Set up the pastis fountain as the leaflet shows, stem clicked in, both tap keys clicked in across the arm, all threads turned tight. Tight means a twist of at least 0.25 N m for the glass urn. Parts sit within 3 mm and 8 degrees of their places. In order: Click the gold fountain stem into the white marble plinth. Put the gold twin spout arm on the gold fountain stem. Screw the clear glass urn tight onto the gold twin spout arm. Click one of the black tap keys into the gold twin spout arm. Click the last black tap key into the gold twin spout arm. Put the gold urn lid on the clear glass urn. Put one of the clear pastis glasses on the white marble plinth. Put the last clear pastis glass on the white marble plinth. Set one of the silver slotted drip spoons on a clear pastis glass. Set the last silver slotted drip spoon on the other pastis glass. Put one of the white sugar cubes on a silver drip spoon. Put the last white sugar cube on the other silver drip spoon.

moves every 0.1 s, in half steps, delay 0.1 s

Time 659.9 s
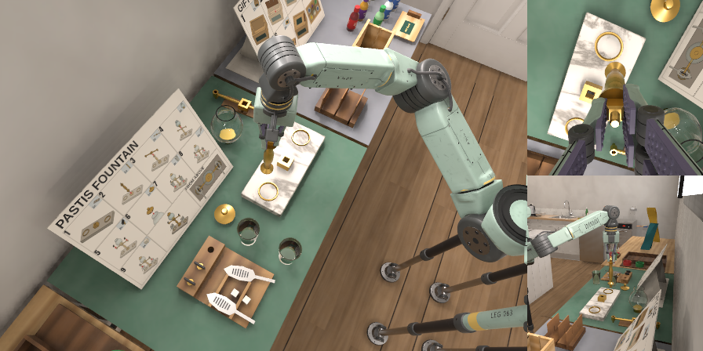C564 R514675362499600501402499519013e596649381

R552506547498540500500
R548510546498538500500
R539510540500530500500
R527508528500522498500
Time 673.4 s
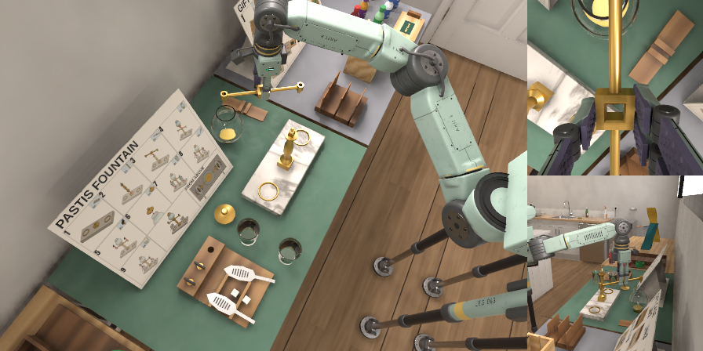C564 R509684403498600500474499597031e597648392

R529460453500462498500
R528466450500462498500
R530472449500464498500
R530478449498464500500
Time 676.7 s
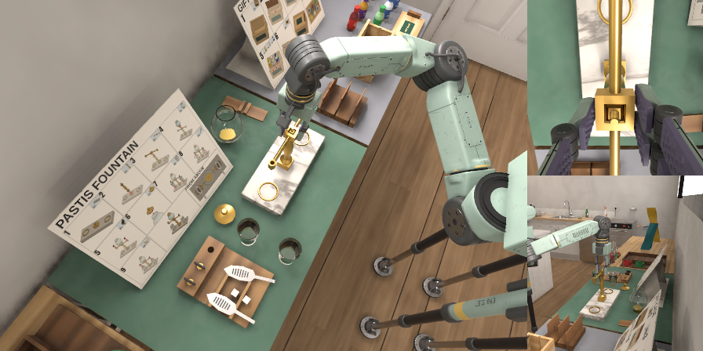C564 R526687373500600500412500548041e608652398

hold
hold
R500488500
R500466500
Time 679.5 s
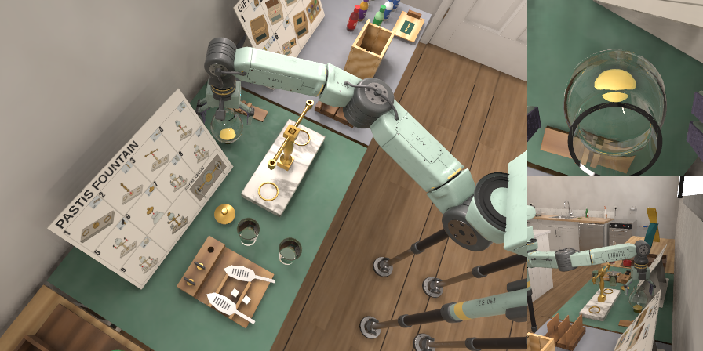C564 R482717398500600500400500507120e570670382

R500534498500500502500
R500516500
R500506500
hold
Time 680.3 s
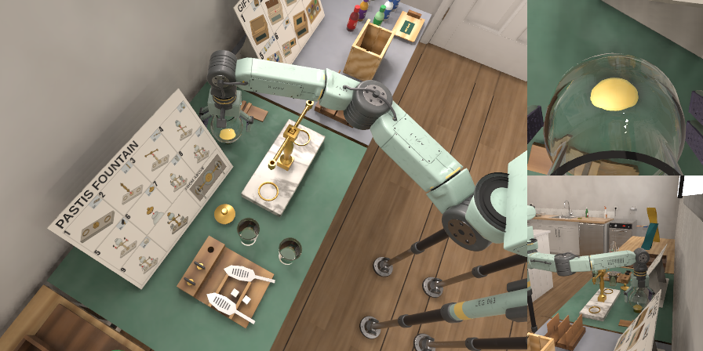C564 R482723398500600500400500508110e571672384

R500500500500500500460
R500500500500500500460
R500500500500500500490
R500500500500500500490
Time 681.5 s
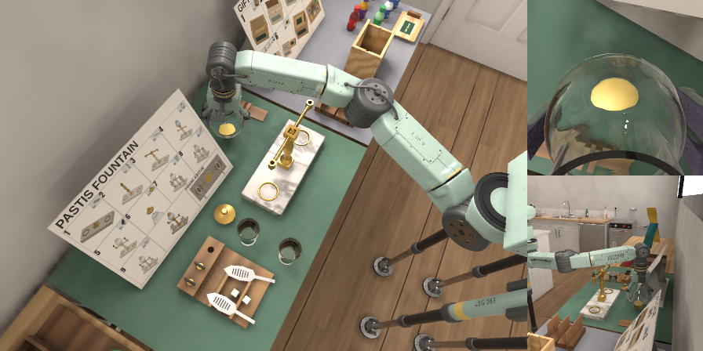C564 R482715398500600500400500508097e570668382

hold
hold
R509474504500496500500
R519448510500492500500
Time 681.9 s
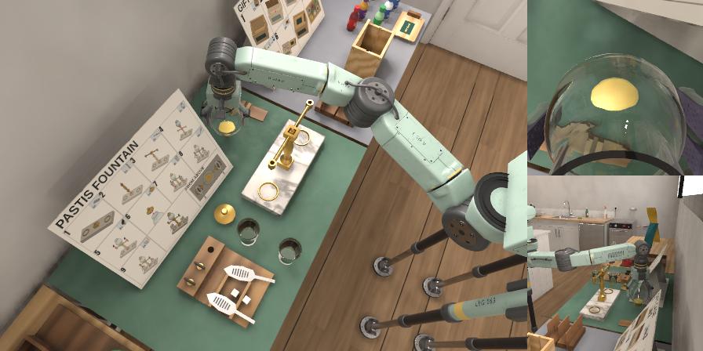C564 R482713398500600500400500507097e570667382

R530420514500488500500
R536408515500484500500
R539400518500482500500
R538402515500482498500
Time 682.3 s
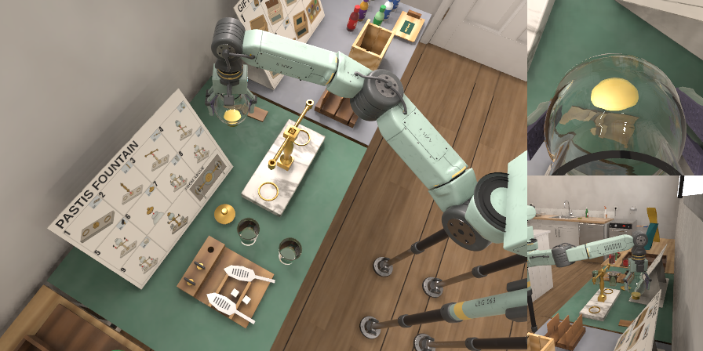C564 R488696401499600500400499497097e574658383

R530422514500486498500
R522440510500490500500
R513470507
hold
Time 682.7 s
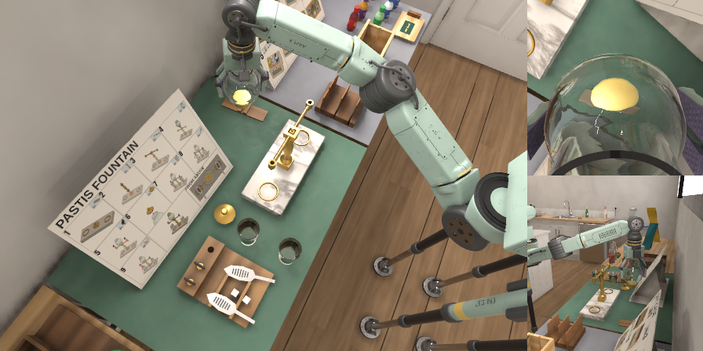C564 R494681404499600500401499488097e576652382

hold
hold
hold
B499504500
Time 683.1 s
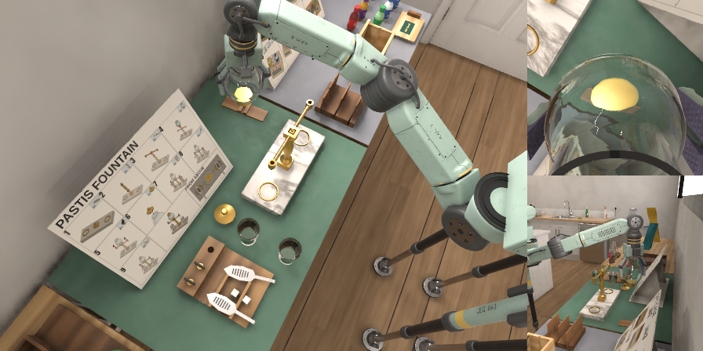C564 R494681404500600500401500488097e576652381

B498510500
B496517500
B494524500
B493530500
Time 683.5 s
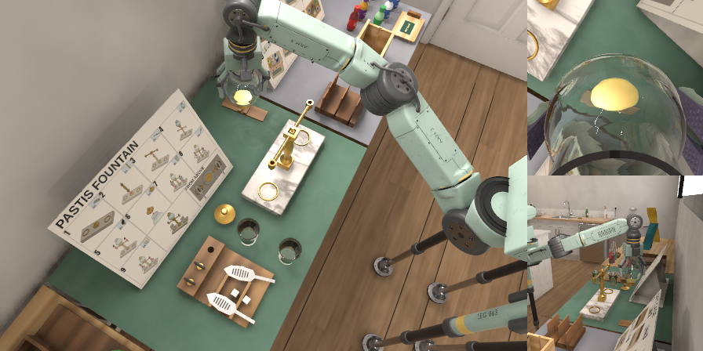C564 R493681399500600500401500488097e575652375

R500496498 B492535500
B492539500
B491541499
B491542499
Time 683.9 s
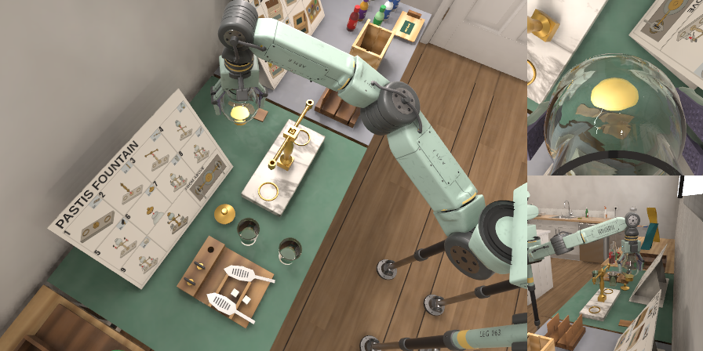C564 R492681384500600500401500488097e573652359

B490542500
B491540500
B492536500
B493531500
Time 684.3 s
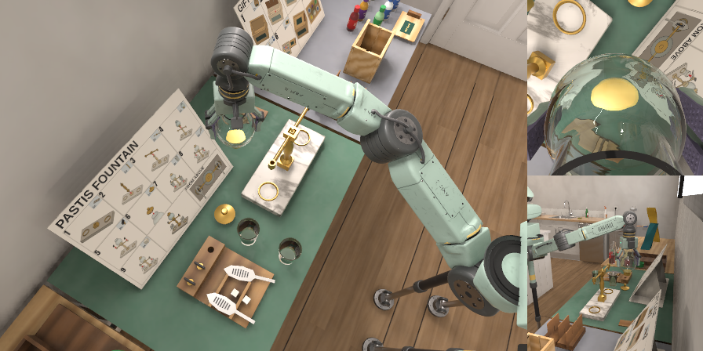C564 R490681366500600500401500488097e571652342

B494526500
B495520500
B497513500
hold
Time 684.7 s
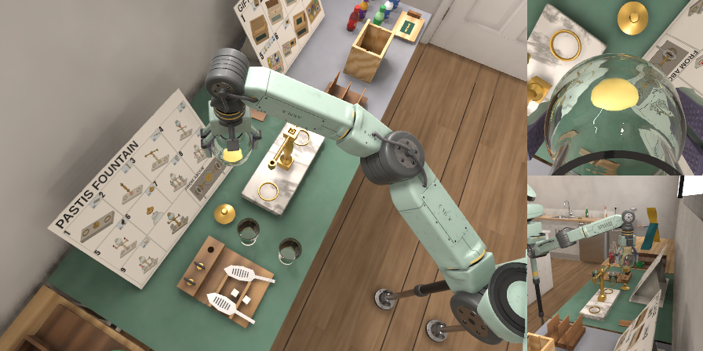C564 R488681355500600500401500488097e570652333

hold
hold
hold
hold
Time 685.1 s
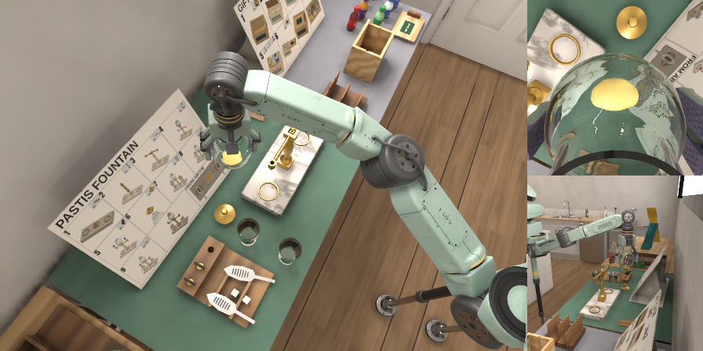C564 R488681356500600500401500488097e570652333

R517484505500504502500
R538470513497508504500
R563452522497508504500
R579444525
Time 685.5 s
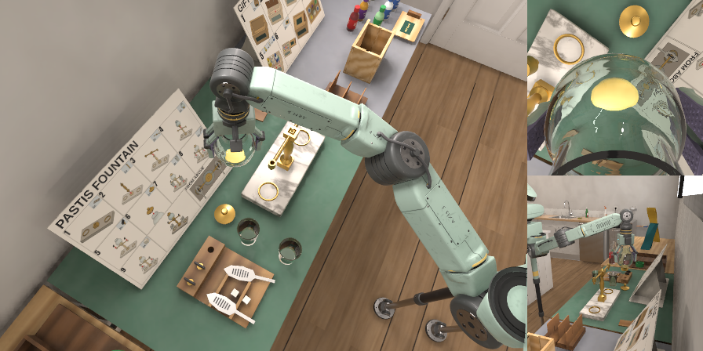C564 R493677357498600499400498492097e578649337

R589446525498492502500
R594454522498482500500
R601464515498474500500
R602474507500468498500
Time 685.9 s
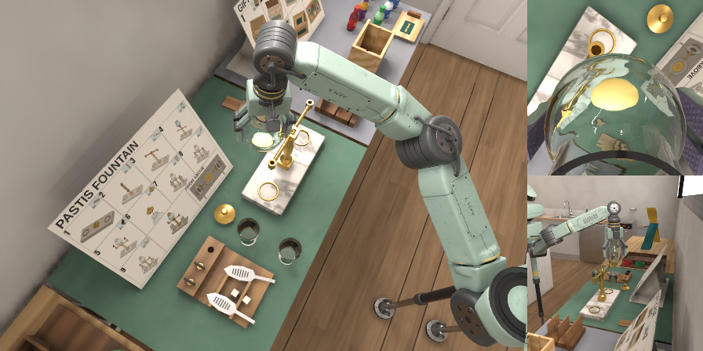C564 R512667362497600499401497485097e595646344

R606488500500466498500
R596498496500464498500
R573502504501464496500e567502511
R540502516499462496500e533492500
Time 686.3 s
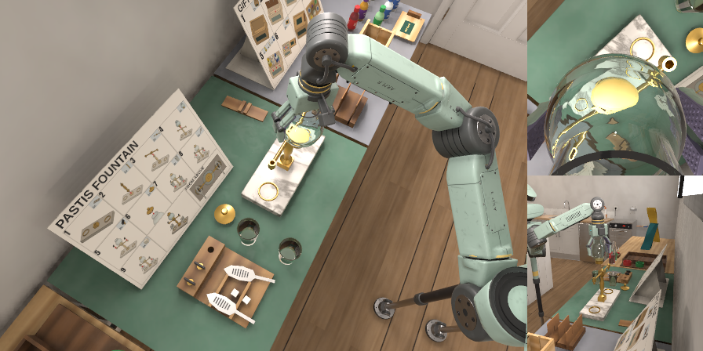C564 R532665362497600500408497461097e614647349

R496500534499464496500e483492495
R460500547500468498500e445494489
R449500545502474498500e436492484
R455498534504484499500
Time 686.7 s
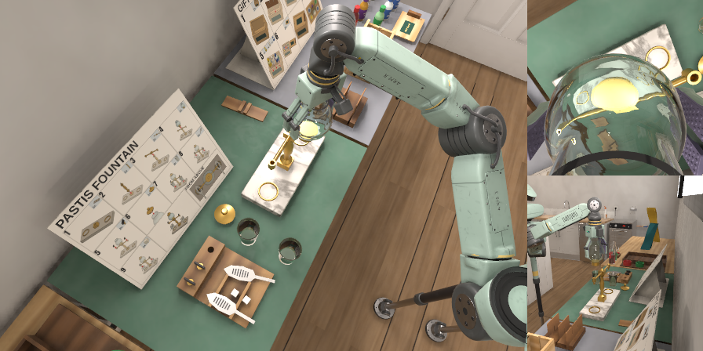C564 R530666370500600498421499439097e606645347

R474496517504492501500
hold
hold
hold
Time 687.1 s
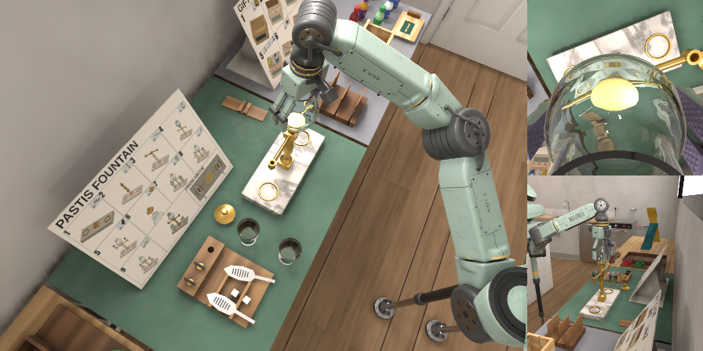C564 R526666373500600500424500435097e602645346

R498504500
R498510502
R500516502
R500518502
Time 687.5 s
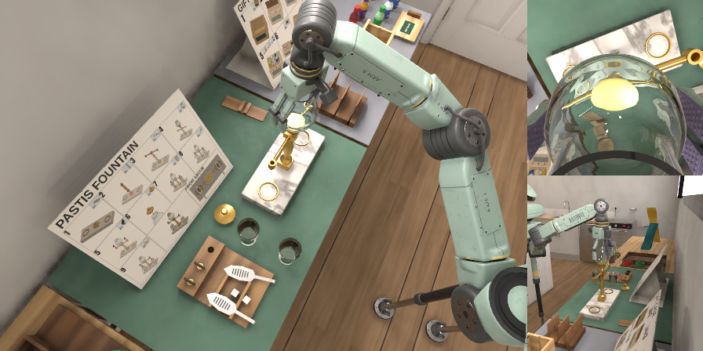C564 R526667373500600500424500435097e603646346

R500516500
R500512500
R500506500
hold
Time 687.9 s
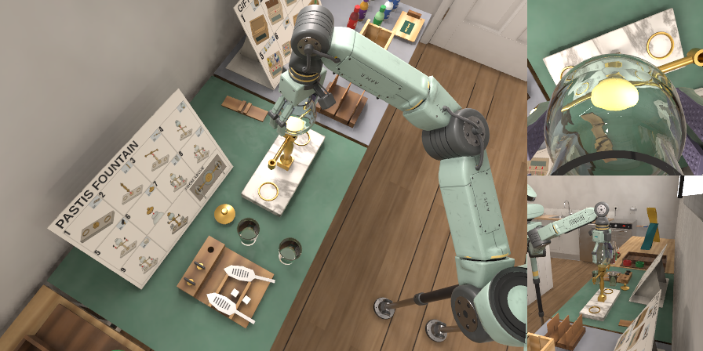C564 R526671373500600500424500435097e603647347

hold
R500502500500544500500
R500502500500588500500
R500502500500606500500
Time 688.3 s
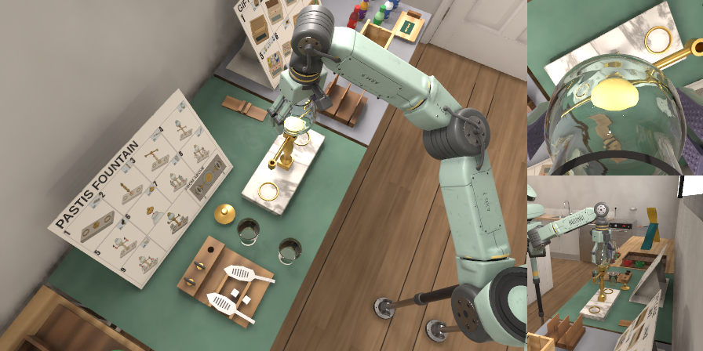C564 R526671373500600500408500462097e604646347

R500502500500606500500
R498502500500606500500
R498502500500608500500
R498502500500606500500
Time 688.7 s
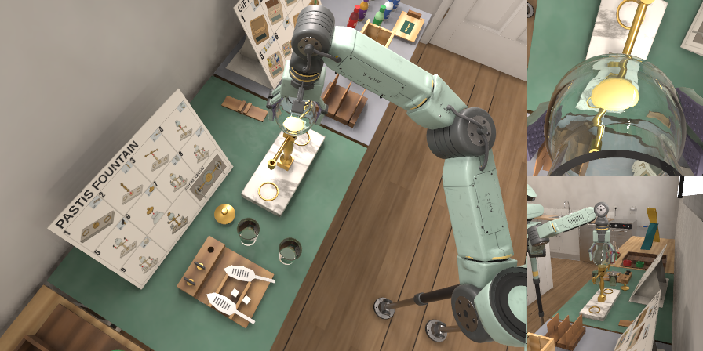C564 R526671374500600500407500538097e605644346

R498502500500606500500
R496502499500608500500
R496502499500608500500
R496502499500608500500
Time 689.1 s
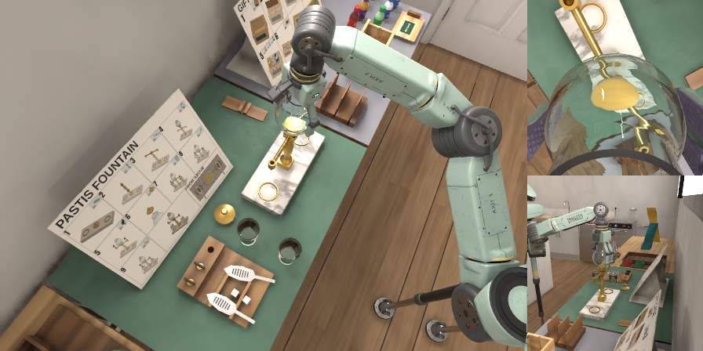C564 R526671373500600500462500592097e606641345

R496502499500606500500
R496502501500608500500
R496502501500606500500
R496502501500610500500
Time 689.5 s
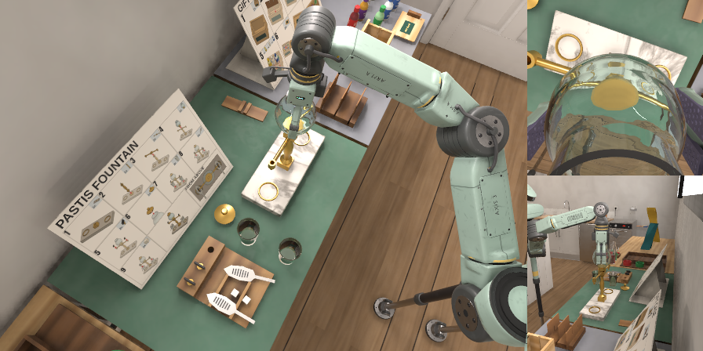C564 R526671373500600500537500593097e606638343

R496502501500610500500e498498498
R495502503500606500500
R495502503500608500500e498502500
R497502504500610500500e500504502
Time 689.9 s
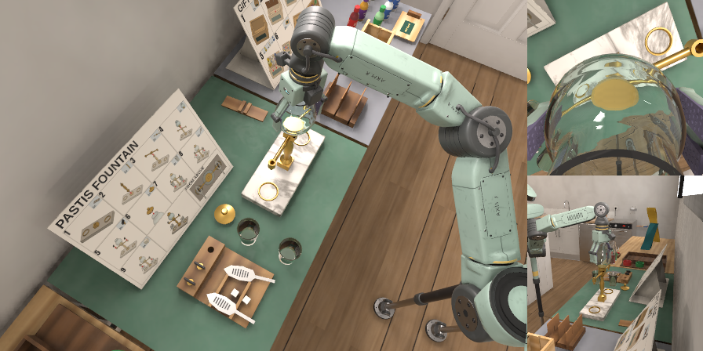C564 R526671373500600500592500538097e606637342

R497502504500608500500
R497500504500610500500e498502500
R497500504500610500500
R499500504500610500500e500500498
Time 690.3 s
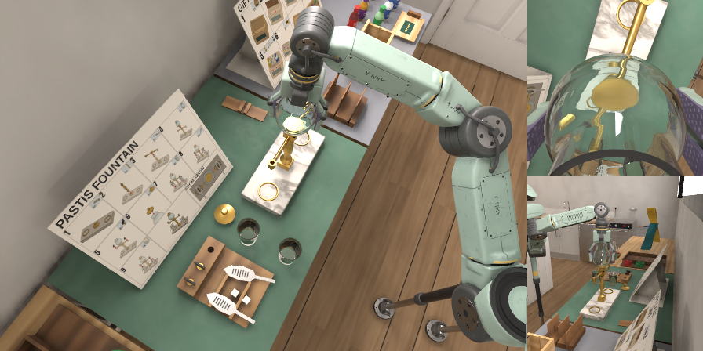C564 R526671373500600500593500462097e606637342

R499500504500608500500e502508502
R499500504500610500500
R499500504500608500500
R502500502502608500500
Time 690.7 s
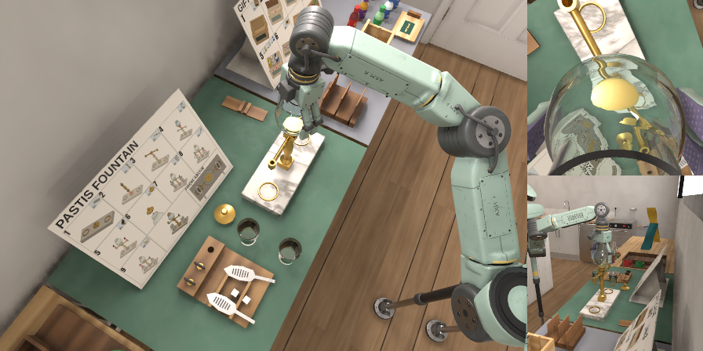C564 R525671373500600500538499408097e606636342

R502500502502602500500e503490494
R502500502500564500500
hold
hold
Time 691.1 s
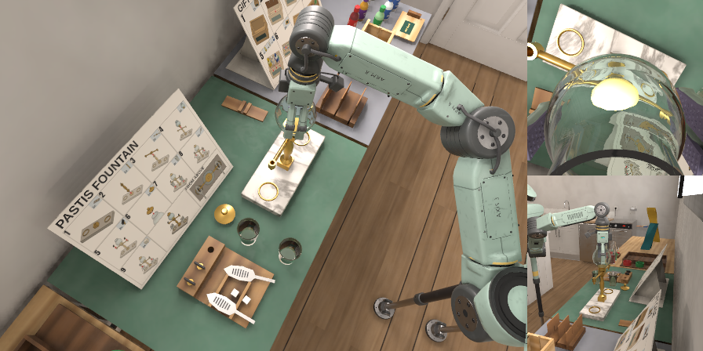C564 R525671373500600500491500400097e606635341

hold
R500502500502500500513
hold
hold
R500500502500500500500
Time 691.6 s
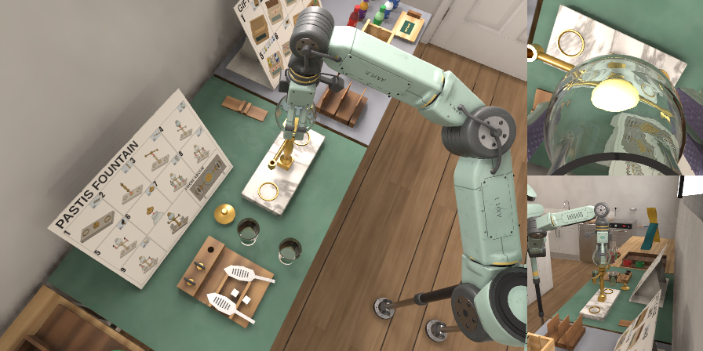C564 R526671373500600500491500400105e606635341

hold
R500500500
hold
hold
R500498500500476500500
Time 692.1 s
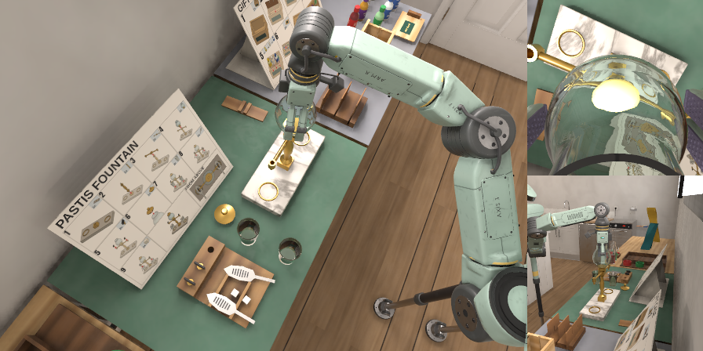C564 R526671373500600500491500400110e606635341

R500498500500434500500
R498500500500402500500
R498500498500392500500
R500500500500392500500
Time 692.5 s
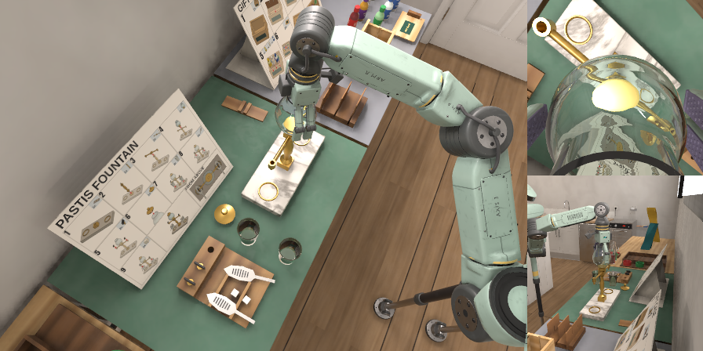C564 R525671373500600500540500408110e606638343

R502500500500392500500
R500500500500390500500
R498500500500392500500
R500500500500390498500
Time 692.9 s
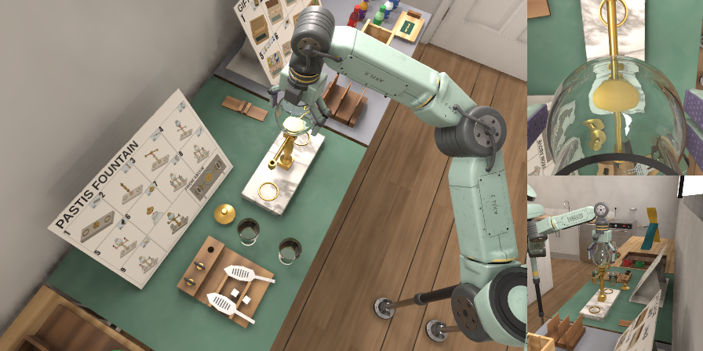C564 R526671373500600500593500465110e605641345

R500500500500390500500
R500502500500392500500
R500500500500392500500
R498500498500390500500
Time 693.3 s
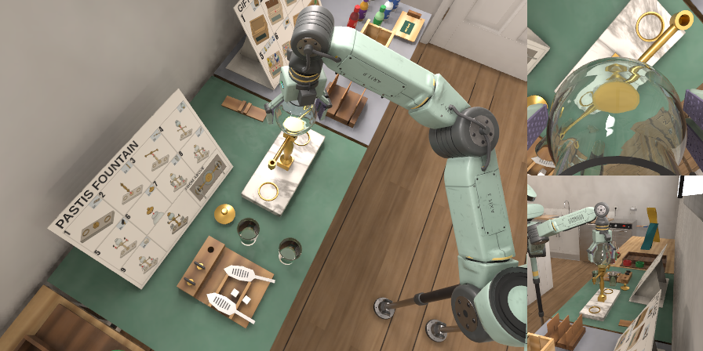C564 R526671373500600500591500542110e605644346

R498500500500390500500
R500500500500392500500
R500500500500390500500
R500502500500392500500
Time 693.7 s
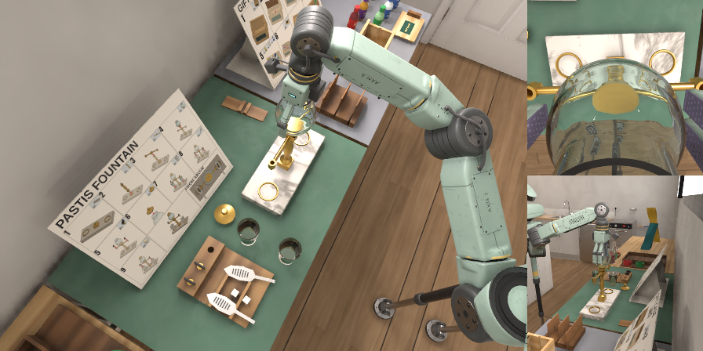C564 R525671373500600500534500594110e604646347

R500500500502390500500
R502500500502388500500
R502500500500392498500
R500500500500390498500e498498498
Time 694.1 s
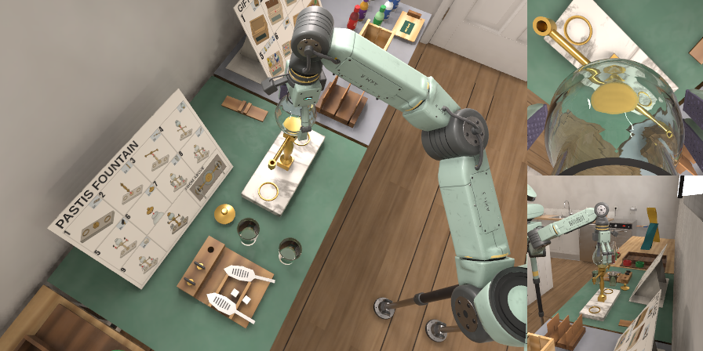C564 R526671373500600500457500590110e603648348

R498500500500390500500
R500500500500392500500
R500500500500388500500
R500500500500390500500
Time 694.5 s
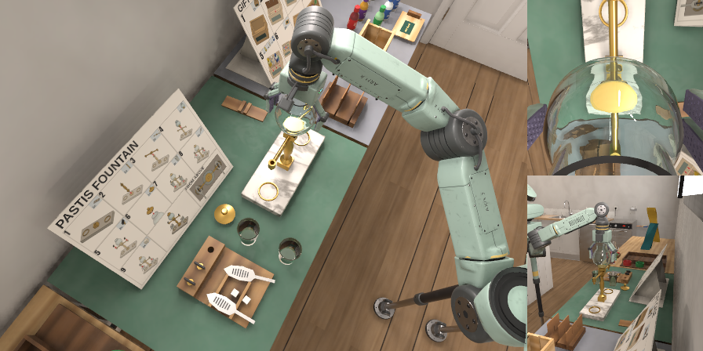C564 R525671373500600500405500531110e603649348

R500500500500392500500
R500500500500392498500e496498499
R500500500500392498500
R500500500500392500500e502496498
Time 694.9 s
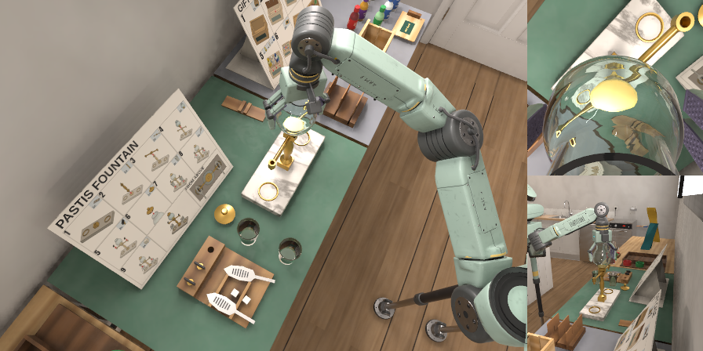C564 R525671373500600500411500454110e602650348

R500500500500392500500
R500500500500412500500
R500500500500456500500
hold
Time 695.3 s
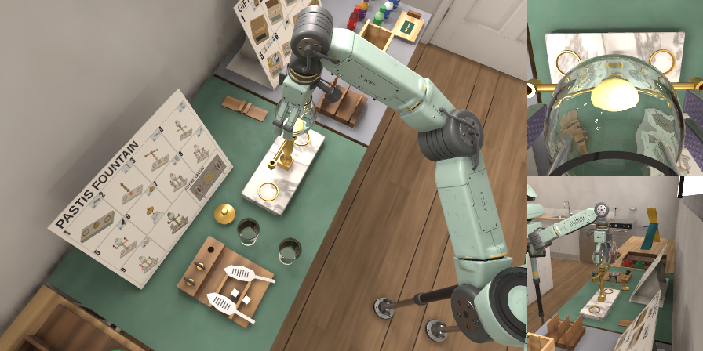C564 R526671373500600500459500409110e602650348

R500500500
R500500500500502500460
R500500500500500500460
R500500500500500500460
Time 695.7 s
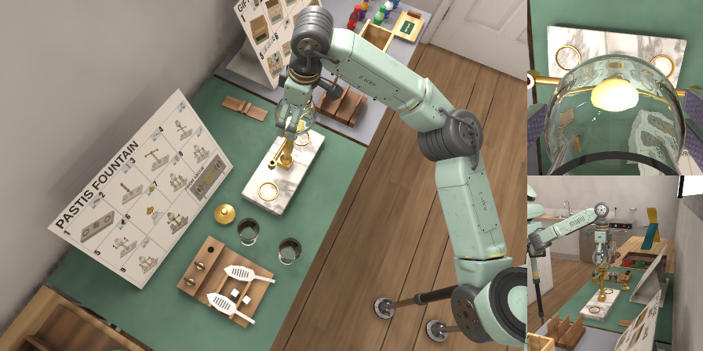C564 R526671373500600500460500408105e602650348

R500500500500500500460
R498500500500500500460
R498500500500500500490
R498500500500500500490
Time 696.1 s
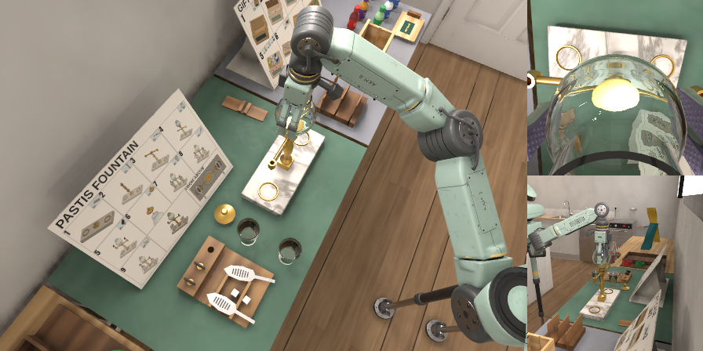C564 R526671373500600500460500408098e602650348

R498500500500500500490
R500500498500524500500
R500500498500566500500
R498500500500598500500
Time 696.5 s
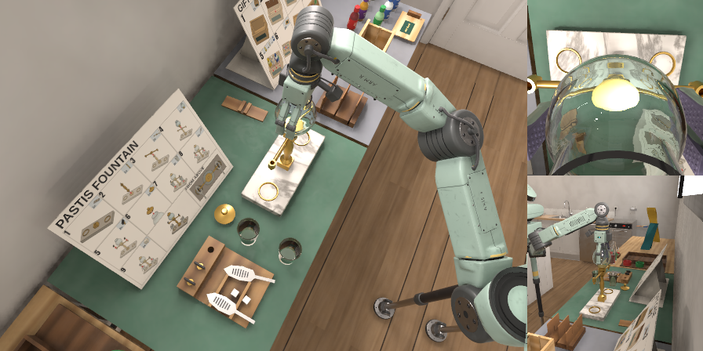C564 R526671373500600500441500419098e603649348

R498500500500606500500
R498500498500608500500
R498500498500610500500
R498500500500610500500
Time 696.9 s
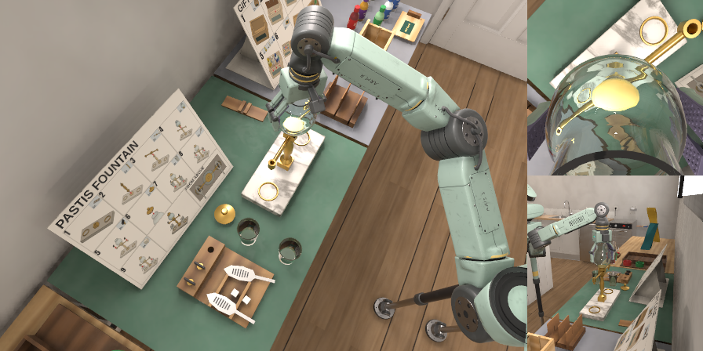C564 R526671373500600500401500483098e603648347

R498500500500610500500
R496500499502610500500
R496500499502610500500e505480493
R496500499500610500500
